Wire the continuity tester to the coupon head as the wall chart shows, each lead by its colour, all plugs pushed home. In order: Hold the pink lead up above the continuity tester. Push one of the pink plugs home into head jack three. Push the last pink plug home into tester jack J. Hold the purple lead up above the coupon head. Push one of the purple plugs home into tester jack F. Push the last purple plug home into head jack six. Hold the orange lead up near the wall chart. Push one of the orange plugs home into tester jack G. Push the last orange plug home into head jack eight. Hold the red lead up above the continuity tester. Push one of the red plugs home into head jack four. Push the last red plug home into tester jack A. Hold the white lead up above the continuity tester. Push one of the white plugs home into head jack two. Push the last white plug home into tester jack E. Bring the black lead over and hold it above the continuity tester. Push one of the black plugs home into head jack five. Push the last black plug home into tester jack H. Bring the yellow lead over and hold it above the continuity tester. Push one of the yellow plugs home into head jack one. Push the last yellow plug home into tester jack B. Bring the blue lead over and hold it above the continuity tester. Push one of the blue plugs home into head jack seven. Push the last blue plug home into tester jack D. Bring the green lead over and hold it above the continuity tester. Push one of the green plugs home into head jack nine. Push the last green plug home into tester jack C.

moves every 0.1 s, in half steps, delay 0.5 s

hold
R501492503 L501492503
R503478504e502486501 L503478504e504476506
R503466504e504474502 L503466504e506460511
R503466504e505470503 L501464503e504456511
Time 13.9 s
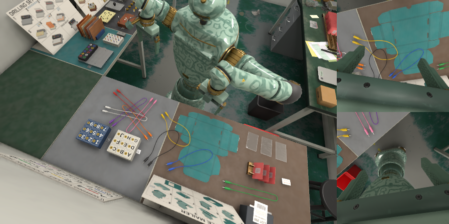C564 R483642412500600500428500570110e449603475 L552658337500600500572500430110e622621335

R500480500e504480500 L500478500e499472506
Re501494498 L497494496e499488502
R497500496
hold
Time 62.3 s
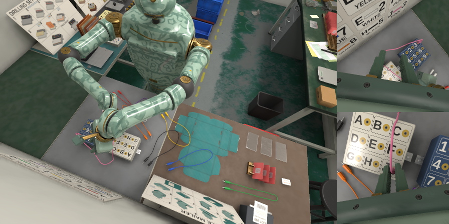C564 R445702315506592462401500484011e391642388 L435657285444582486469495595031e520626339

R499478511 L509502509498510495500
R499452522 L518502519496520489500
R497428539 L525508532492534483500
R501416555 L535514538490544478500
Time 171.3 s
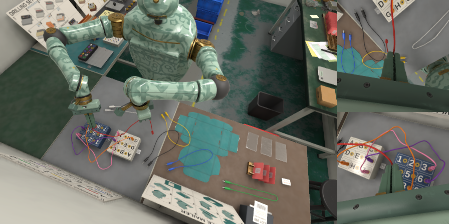C564 R417686315511579439401501483001e372637410 L483668319501600500467500594002e552621333

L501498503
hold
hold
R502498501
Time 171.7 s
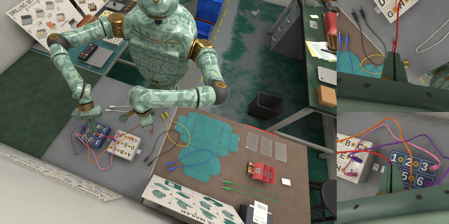C564 R417697315510579439401500484001e372643409 L483674318501600500467500594002e553624332

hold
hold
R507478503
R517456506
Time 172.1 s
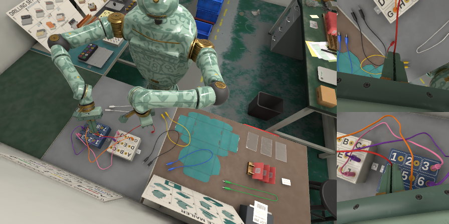C564 R417697315510579439401500484001e372643409 L483674318501600500467500594002e553624332

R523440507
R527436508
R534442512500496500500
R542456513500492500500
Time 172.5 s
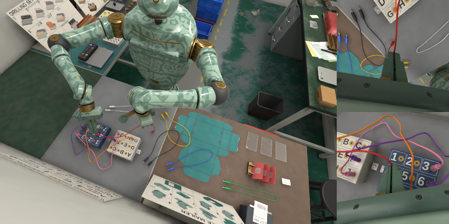C564 R417696315510579439401500484001e372642409 L483674318501600500467500594002e553624332

R554476516500486500500
R563492521500480500500
R570502524500478500500 L499496502
R573504523501476498500 L498492504
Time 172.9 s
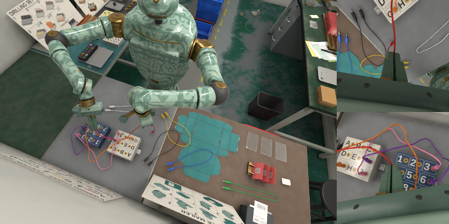C564 R422684316510579439401500483001e373635408 L483673318501600500467500594002e553624332

R573506523501476498500 L496486505
R572506525500476500500 L494478508
R572506525500476500500 L490470511
R570508524500476500500 L487462514
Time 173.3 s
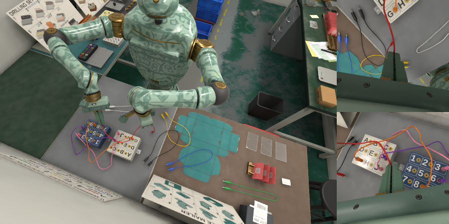C564 R434680320517578440404500472001e375633406 L483674318501600500467500594002e553624332

R561516522500480500500 L486458516
R549526518500484500500 L486454516
R536538512500488500500 L485452517
R524550509500492500500 L483448518
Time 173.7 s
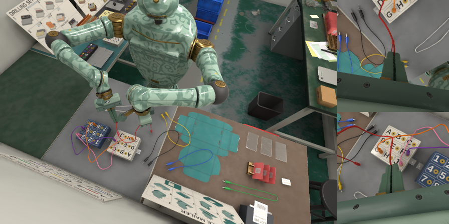C564 R450681325528579445411500455001e379634401 L482670320501600500467500594002e552622333

R513560506 L483448518
R505564504 L482448520
R501556503500498500500 L483450518
R501544503 L483452517
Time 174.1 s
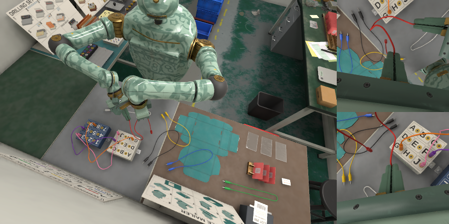C564 R463687330535579450418500442001e383637396 L478659323501600500467500594002e548616335

R499524502 L486456516
R499506502 L487460514
L488464512
L490470511
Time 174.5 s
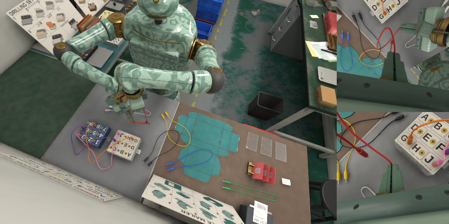C564 R465700330536579451419500441001e384645395 L474648327500600500467500594002e543609338

L494480508
L497488505
hold
hold
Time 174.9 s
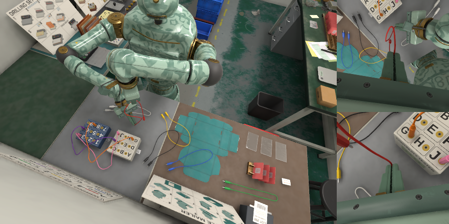C564 R465704330536579451419500441001e384647395 L471639330500600500467500594002e539603342

hold
R500500500500500500533
hold
hold
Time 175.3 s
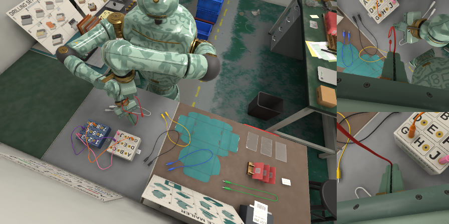C564 R465704330536579451419500441001e384647395 L470636331500600500467500594002e538601343

R501498503 L499498502
hold
hold
hold
